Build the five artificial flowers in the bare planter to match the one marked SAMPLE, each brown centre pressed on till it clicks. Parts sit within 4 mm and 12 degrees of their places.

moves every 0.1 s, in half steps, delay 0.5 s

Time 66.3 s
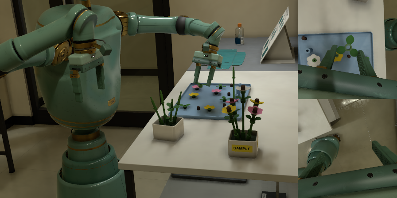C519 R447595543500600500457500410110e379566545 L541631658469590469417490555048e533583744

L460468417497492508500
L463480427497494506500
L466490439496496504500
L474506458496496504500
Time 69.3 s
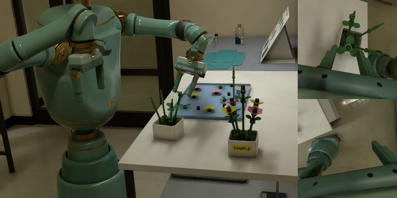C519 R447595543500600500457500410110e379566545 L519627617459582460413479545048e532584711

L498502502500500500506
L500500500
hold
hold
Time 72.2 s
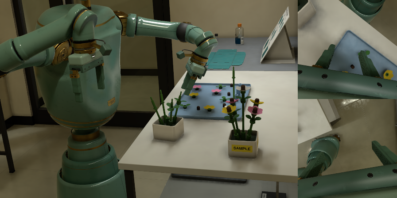C519 R447595543500600500457500410110e379566545 L525638658458591505496493600058e534588726

L506538544496538496500
L506542542494536497500
L503540530496528498500
L502536518498520498500
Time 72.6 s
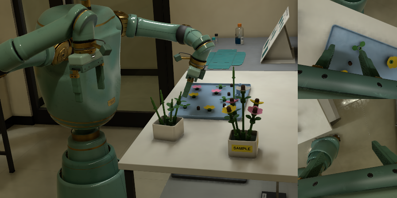C519 R447595543500600500457500410110e379566545 L526643667464592512523496597058e533592731

L501522508498512498500
L500508502
hold
hold
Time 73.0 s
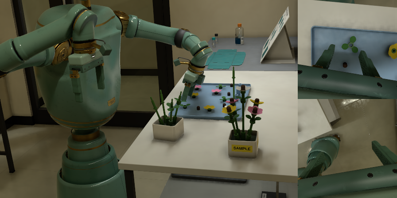C519 R447595543500600500457500410110e379566545 L527652676469594517547499588058e531597737

hold
L498508502
L498518504500502502500
L498524502
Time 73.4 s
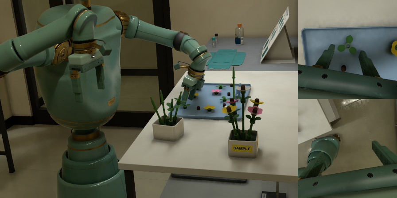C519 R447595543500600500457500410110e379566545 L527656678471594518554500584058e529601738

L498524500500500500500
L500516500
L500508502
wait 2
L498498500500500500460
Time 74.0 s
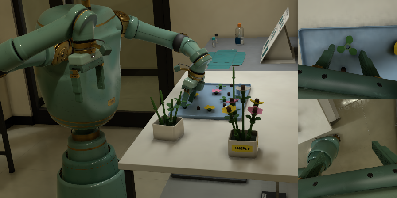C519 R447595543500600500457500410110e379566545 L527659678470594519554500584058e528603738

L498498500500500500460
L500498500500500500460
L500500500500500500490
L500500500500500500490
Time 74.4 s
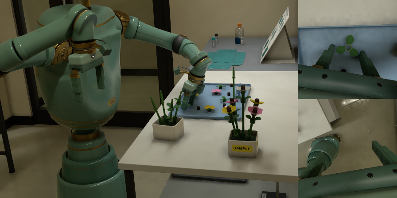C519 R447595543500600500457500410110e379566545 L527661678471594519554500584058e528605738

L500500502500500500490
hold
hold
L498498500
hold
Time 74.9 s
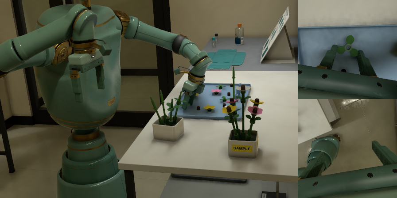C519 R447595543500600500457500410110e379566545 L527661678471594519554500584048e528605738

hold
L500500500
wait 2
L498488500
L498474500
L493460493498494500500
L486450483498486500500
L477440466496476498500
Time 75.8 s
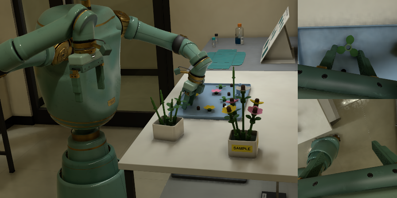C519 R447595543500600500457500410110e379566545 L527661678471594519554500584048e528605738

L467434453494468499500
L463434447494464499500
L463438445494464499500
L465442445494462499500
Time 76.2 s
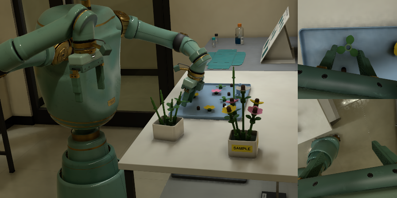C519 R447595543500600500457500410110e379566545 L526655677470594517552501586048e530600738

L465446447494462497500
L467450449494462497500
L467452449494462497500
L467454449496462496500
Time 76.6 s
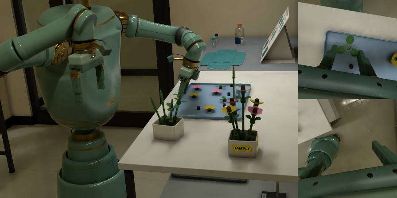C519 R447595543500600500457500410110e379566545 L520642667470595506530503595048e532593734

L469456451495462494500
L469458451495462494500
L469458449495462494500
L469458449495462494500
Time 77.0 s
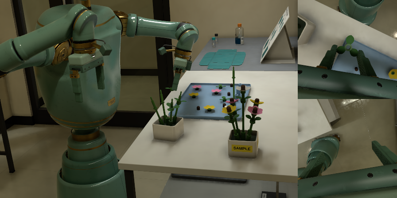C519 R447595543500600500457500410110e379566545 L514632657472596495506506600048e534588731

L469458449495462494500
L469460449497462494500
L467462447497462494500
L466462443497462494500
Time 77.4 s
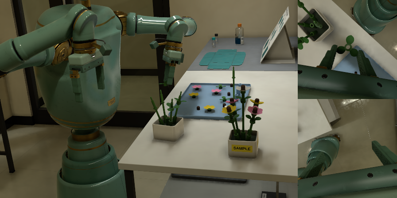C519 R447595543500600500457500410110e379566545 L507622646479597485478510597048e535580723

L466462443499462494500
L464464439499462494500e465448427
L462468433499462492500
L463484425499462492500
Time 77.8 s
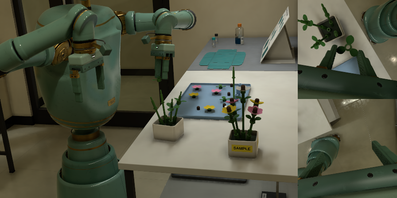C519 R447595544500600500457500410110e379566545 L500613633490597478449514585048e533568709

L467504425499464494500
L485534449500470496500
L506558477500478496500
L516560498498488498500
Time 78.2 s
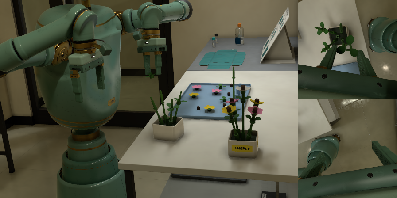C519 R447595543500600500457500410110e379566545 L494606622499597477430516570048e528558698

L513544505
L507524505
L502510502
L502502502
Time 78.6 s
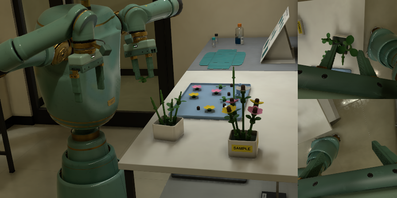C519 R447595543500600500457500410110e379566545 L487609607511597479415520548048e517554681

hold
hold
hold
L502506500500500498500
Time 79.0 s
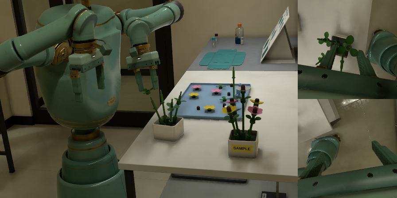C519 R447595543500600500457500410110e379566545 L490617607512597479413521545048e518558682

L506514501500500496500
L508522503500500496500
L508524503
L504520504
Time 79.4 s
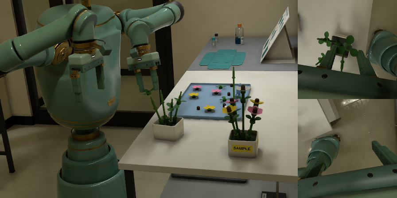C519 R447595543500600500457500410110e379566545 L490617607512597479413521545048e519558682

L504514502
L502510502
L502508502
hold
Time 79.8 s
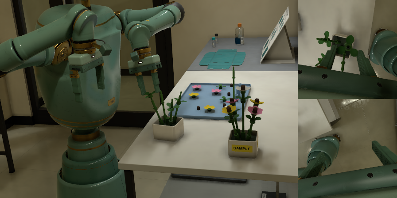C519 R447595543500600500457500410110e379566545 L491621608514597479414523545048e519559682

L500504502
hold
hold
L500498500
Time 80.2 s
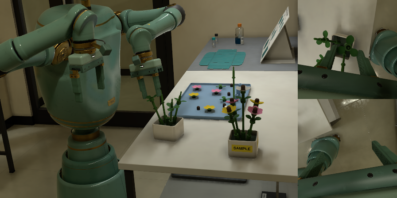C519 R447595543500600500457500410110e379566545 L492624608514597479414523545048e519562682

hold
L500500500
L502512502
L506524503
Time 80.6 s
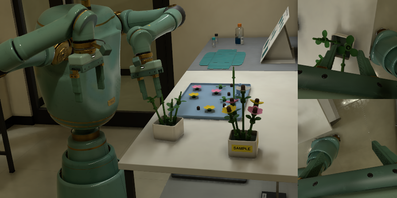C519 R447595543500600500457500410110e379566545 L493625608514597479414523545048e520563682

L508528503
L508526503
L506516503
L502506502500500500510
L500500502500500500506
hold
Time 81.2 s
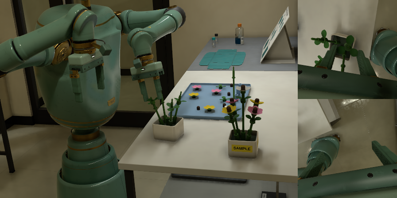C519 R447595543500600500457500410110e379566545 L494628608514597479414523545048e520565683

hold
hold
hold
L494486499
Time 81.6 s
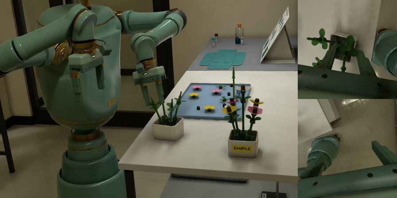C519 R447595543500600500457500410110e379566545 L495631609514597479414523545050e521567683

L492474501
L499470514
L513472533500498502500
L527480556500496502500
L541490572500494504504
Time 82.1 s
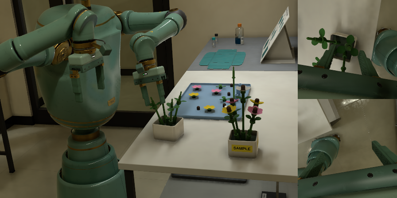C519 R447595543500600500457500410110e379566545 L495631609514597479414523545054e521567683

L550498584500494504500e543506588
L555504591500494504500
L557508593501492506500
L559510595501490506500
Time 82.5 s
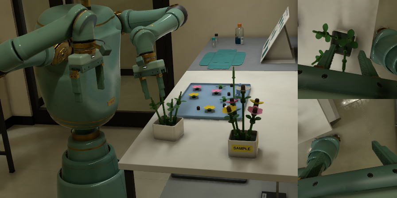C519 R447595543500600500457500410110e379566545 L497625615514597479413522544054e524562689

L559512595501490506500
L559514595501492506500
L557516593501492506500
L557516591501490506500
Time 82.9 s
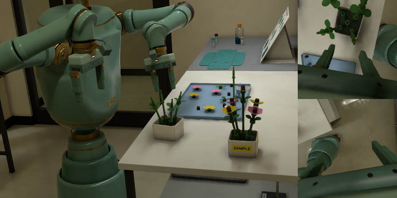C519 R447595543500600500457500410110e379566545 L508625633512597479410519539058e533564710

L559518591501490506500
L559518591501490506500
L559520593501490506500
L559520591500490504500
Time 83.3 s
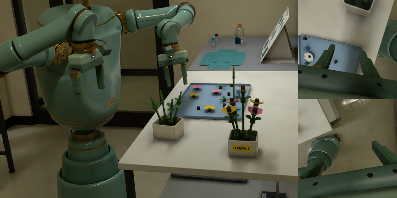C519 R447595543500600500457500410110e379566545 L521628653509597479407516534058e535568734

L559520593500490504500
L559520591501490506500
L559522589499490506500
L559524591498490504500
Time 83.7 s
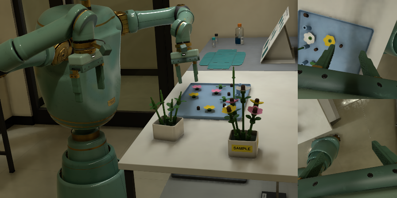C519 R447595543500600500457500410110e379566545 L531631670506598479405512528058e532571751

L557524589498490504500
L559526589499490506500
L559528589498490504500
L559530589500492504500
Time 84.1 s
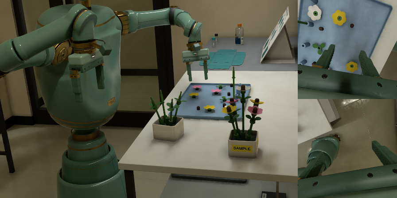C519 R447595543500600500457500410110e379566545 L546637692503598478402507520058e521575772

L556532587500492504500
L554532581498492502500
L547534570498494502500
L538534557500496502500e505504493
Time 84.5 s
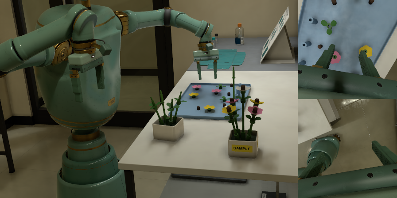C519 R447595544500600500457500410110e379566545 L556642709500597477401504514058e516577779

L528532540500496500500
L516528525
L505520512
hold
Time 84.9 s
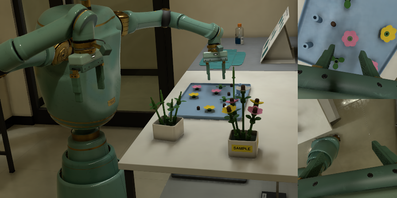C519 R447595544500600500457500410110e379566545 L568649727499597476400501508058e513578782

L500500500
hold
hold
L500508500500500502500
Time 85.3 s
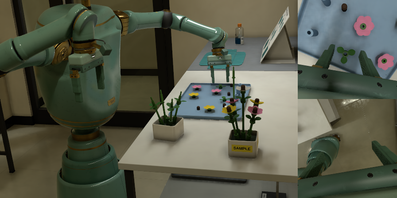C519 R447595544500600500457500410110e379566545 L573655734498597475400500506058e514580781

L500518500
L500524500
L498524500
L498516500
L500508500
L500502500
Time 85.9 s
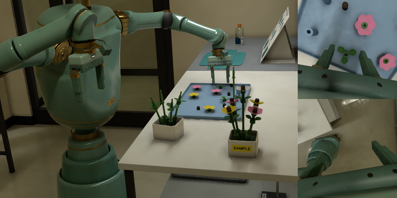C519 R447595544500600500457500410110e379566545 L573657734498597476400499506058e514581780

hold
L500498500500500500460
L500498500500500500460
L500498500500500500460
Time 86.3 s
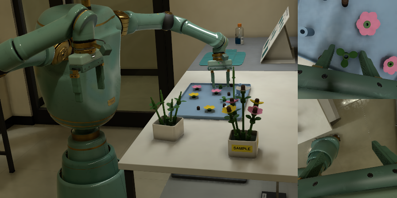C519 R447595544500600500457500410110e379566545 L573661735498597476400499506058e515582780

L498498502500500500490
L498498502500498500490
L500500500500500500490
L500500500500500500500
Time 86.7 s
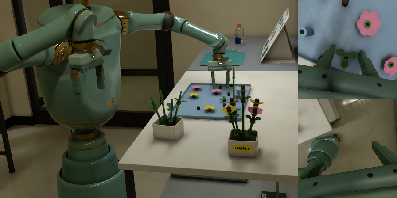C519 R447595544500600500457500410110e379566545 L573661734498597476400499506048e515582779

hold
hold
hold
hold
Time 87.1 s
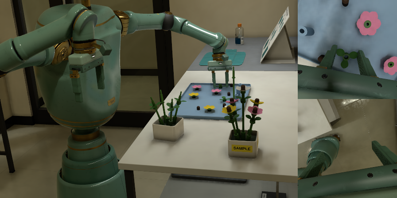C519 R447595544500600500457500410110e379566545 L573661735498597476400499506048e515582780

L500488500
L498474498
L491464491500498500500
L484460477498496500500
L472454460496494500500
L461452445496492502500
